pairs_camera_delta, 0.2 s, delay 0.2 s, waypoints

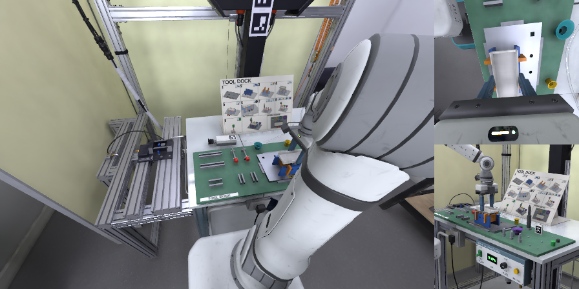R 316 43 605, 1 72 69, -16 -68 71, 51. Camera 562, 0 -72 -70

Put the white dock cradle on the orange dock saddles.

position x=+0 y=+4 z=+4 rotation rx=+0.5 ry=-0.2 rz=+0.3 grip=-10
